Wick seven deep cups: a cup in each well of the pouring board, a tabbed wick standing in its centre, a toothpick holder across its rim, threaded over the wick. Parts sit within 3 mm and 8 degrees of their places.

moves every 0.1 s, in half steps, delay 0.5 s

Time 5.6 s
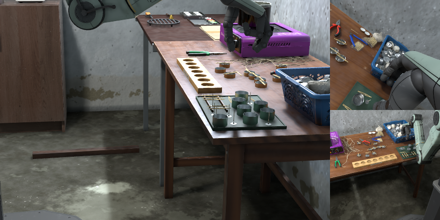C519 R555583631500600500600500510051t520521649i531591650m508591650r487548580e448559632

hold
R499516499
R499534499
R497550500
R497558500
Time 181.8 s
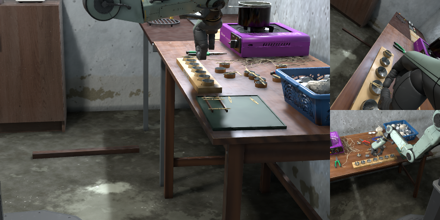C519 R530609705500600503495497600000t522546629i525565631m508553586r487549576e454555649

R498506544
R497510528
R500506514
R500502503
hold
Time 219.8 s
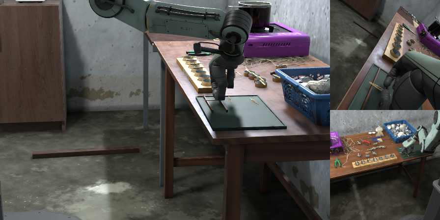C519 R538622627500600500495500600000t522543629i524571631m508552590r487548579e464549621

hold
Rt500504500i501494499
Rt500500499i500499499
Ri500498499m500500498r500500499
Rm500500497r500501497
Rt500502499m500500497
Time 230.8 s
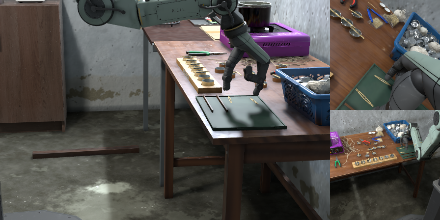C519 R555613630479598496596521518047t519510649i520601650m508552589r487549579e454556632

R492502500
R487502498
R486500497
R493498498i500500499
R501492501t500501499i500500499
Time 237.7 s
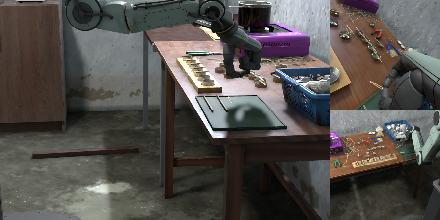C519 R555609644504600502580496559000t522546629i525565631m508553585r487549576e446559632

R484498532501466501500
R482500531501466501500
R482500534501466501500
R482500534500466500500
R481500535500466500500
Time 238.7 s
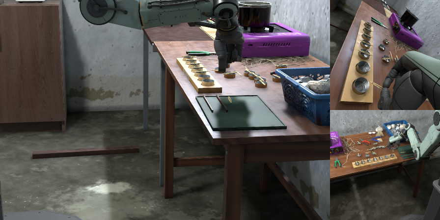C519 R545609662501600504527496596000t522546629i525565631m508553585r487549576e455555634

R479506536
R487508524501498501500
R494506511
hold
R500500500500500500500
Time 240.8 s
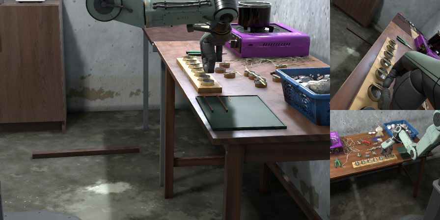C519 R535615680500600504492496600000t522546629i525565631m508553585r487549576e457554641

R500508500
R500508500
R500506500
R500504500t501502499i500499499
Rt500501500i500499500
R499502499t500499500i500501500
hold
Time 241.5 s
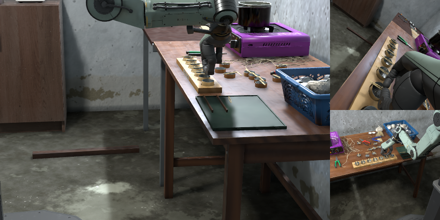C519 R535617680500600504492496600000t522546629i525565631m508553585r487549576e457554641

R500500500t500498500i500502500
Rt500496500i499504500m500500502r500500502
Rt500498500m500500503r500500503
Rr500500503
Rm500500502r500500502
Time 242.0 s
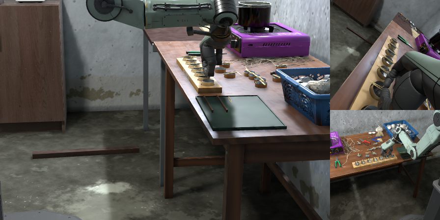C519 R535618680500600504492496600000t522546629i525565631m508553585r487549576e457554641

Rm500500502
Rr500500501
hold
hold
R500496500
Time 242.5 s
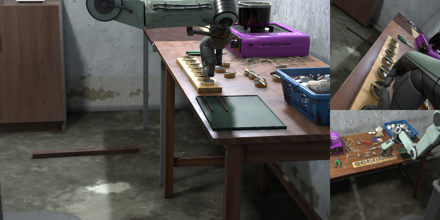C519 R535618680500600504492496600000t522543629i524570631m508553588r487549579e457554641

R500492500
R500484500
R500478497t500499499i500501499
R507472485500504500500t500495499i499505499
R515472469501512501500t500492500i499508500
R519480462503522500500t501490501i499510500
R518492461503532500500t501490501i499510500
R515498464503536500500t500489500i499510500
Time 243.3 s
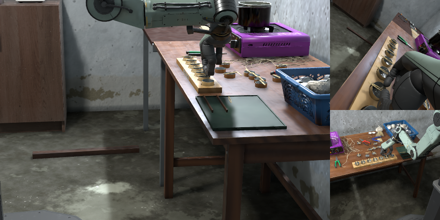C519 R535616680500600504492496600000t522543629i524570631m508553589r487549580e457554641

R513498468504536499500t499489503i498511503
R513500471503536497500t497488508i497510508
R512500472501536499500t496489514i498507512
R510502473501536499500t498491514i498509515
R512500475503536497500t502495510
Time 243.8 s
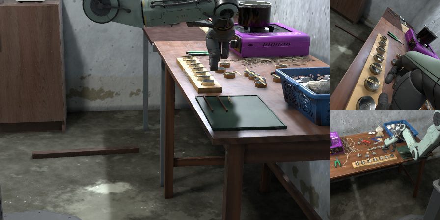C519 R538610672500600506509494599016t522532629i523581630m508553589r487549580e455555637

R510500476503534497500i500504505
R510500476503536497500
R510500476503536497500t501499501
R510502476503536497500t500498501
R510500476502536496500t498498500
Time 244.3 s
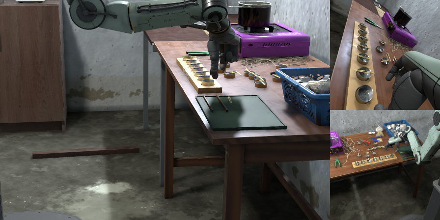C519 R542610664503600508542491590042t519514643i519597645m508553589r487549580e446559635

R510500476500536497500
R509500478500536497500
R509500478502536496500t499500500
R510500476502534496500
R512500475500534494500
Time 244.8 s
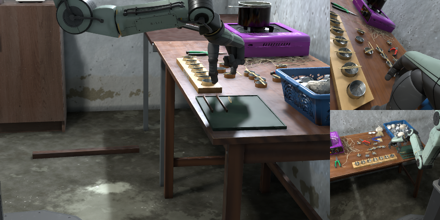C519 R546610657509599510570487570047t522511649i519602650m508553589r487549580e438562634

R513500473499536496500
R512500472500536497500
R513500471500536497500
R515502469499536496500
R518502464499534496500
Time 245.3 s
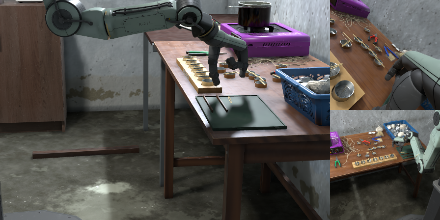C519 R549610650514599507589484542047t519511648i519602650m508553589r487549580e430564635

R518504461500528497500
R516506465499516499500
R513508473
R506506486
hold
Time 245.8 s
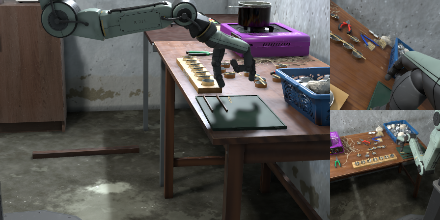C519 R553610642519598502598481508047t519511648i519602650m508553589r487549580e427565636

R499502501
hold
hold
hold
R500510500
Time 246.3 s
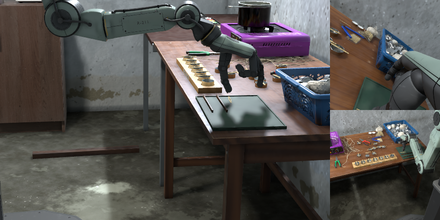C519 R557611634520598499598480495047t519511648i519602650m508553589r487549580e430565636

R500518500
R500520500
R500516500
R500512500
R501506501
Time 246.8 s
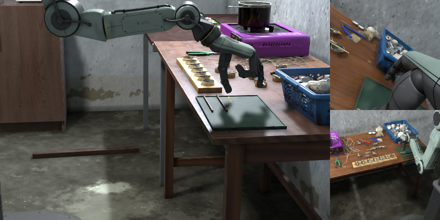C519 R557612634521598499598479495047t519511648i519602650m508553589r487549580e430565636

R504502502
R507502499
R511502497
R513500499
R508496500
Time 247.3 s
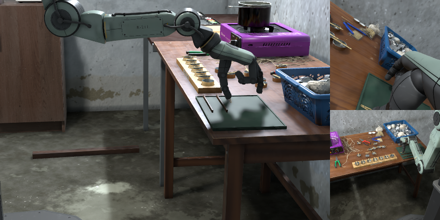C519 R557616634520598499598480495047t519511648i519602650m508553589r487549580e430565636

R500492500i500498497
R493488501t500504494i500495491
R489488500t501509486i501492486
R487492498t502511481i502491484
R486498497501500501500t502509486i502491490
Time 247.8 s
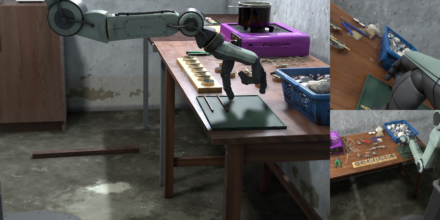C519 R560616634520598499598480495048t519510648i519602650m508553589r487549580e432564636

R485502495501500507500t502508493i502491495
R480502494501500510500t500509498i501491499
R480502494500500511500t500508500i501490500
R482508493500500514500i501489500
R486510494500500514500t500505500i501490500
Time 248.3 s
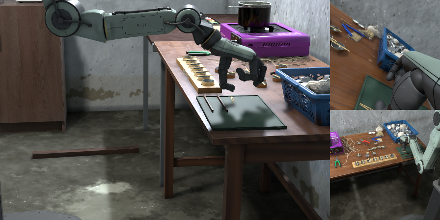C519 R557614634521598499598479495030t521522632i522590632m508553589r487549580e430565636

R489514494500500511500t500507500i500495500
R493514496501500507500t500508499i500497500
R496512498501500507500t500499500i500499500
R499510501t500496499i500497499m500500498r500500498
R501508501t500498500i500499500m500500501r500499500
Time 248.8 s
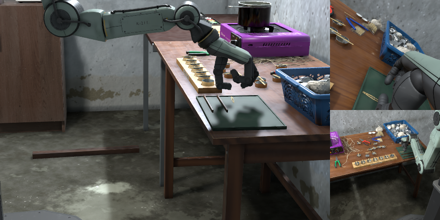C519 R552615632510599499599490495012t522533629i524574630m508553589r487549580e430565635

R500506500t500503500m500500501r500500501
Rr500500501
Rt500505500
Rt500501499i500499499m500500499r500500499
Rt500501500i500501500m499500500r500499500
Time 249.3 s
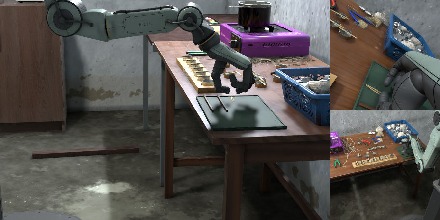C519 R550619632504600500600496495006t522536628i524570630m508553588r487549579e432564635

R500508500i500499500m499500500r500500501
R500518500500502500500t500501500i500499500m500500499r500500499
R500520500m501500497r500501497
R500516500i500501500m501500500r500501500
R500510500t500502500m500500502r500500501
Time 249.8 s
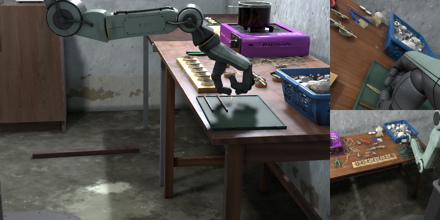C519 R550619631504600500600496495001t522541628i524569630m508552589r487548579e432564635

R500506500
R499506501
hold
Rt501502500i500499500
Rt500505500i500495500
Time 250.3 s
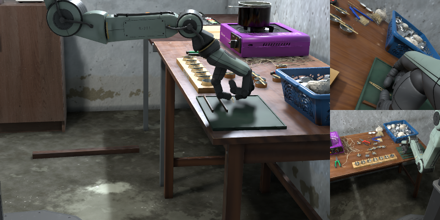C519 R550624631504600500600496494001t522541628i524569630m508552588r487549579e432564635

hold
Rt500505500i500495500
Rt501504500i501496500
Rt501504500
Rt501500500i500499500
R499506499t501501499i500498499m500500498r500500499
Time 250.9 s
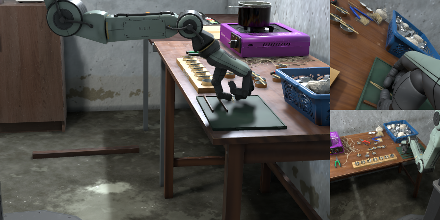C519 R550624632504600500600496494000t522544629i525568631m508552590r487549579e432564635

Rm500500497r500500497
Rm500500497
Rm500500497r500500498
Rr500500499
R497504500
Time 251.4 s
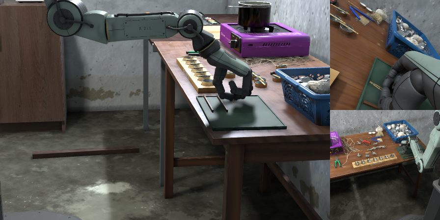C519 R550624632504600500600496494000t522547629i525564631m508552590r487549579e432564635

R497500500r500500499
R499494501
R500488500
R500486500
R500488500
R500492500
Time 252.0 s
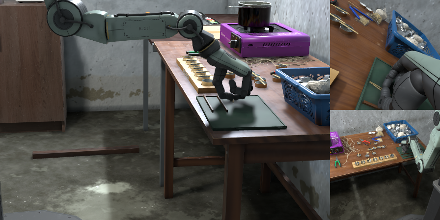C519 R550624632504600500600496494000t522548628i525563631m508553585r487549576e432564635

hold
hold
R500496500t500501500
R500490500t500496505i499504505r500500501
R500484500t500483514i496521515m500500502r500500503
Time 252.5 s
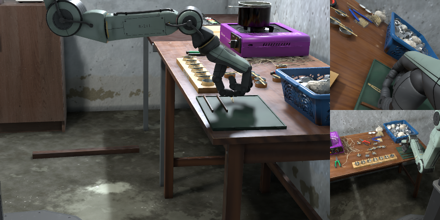C519 R550621632504600500600496494000t522547628i525563631m508553585r487549575e431564635

R500480500t499471518i495535518m500500503r500500504
R501480499500500497500t499472513i496529511
R504480502t499481506i498518504m500500503
R508482503499502493500
R514482503499502487500t498495501m500500501
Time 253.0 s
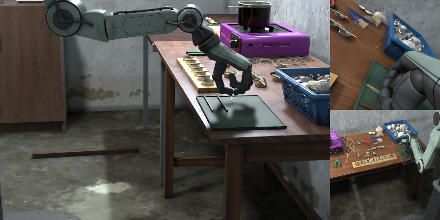C519 R550619632504600500600496494000t522545632i524566634m508553585r487549576e431564635

R515488505499500487500
R517492506499500487500
R518496505500502489500
R517498506500502492500
R515498505499500493500
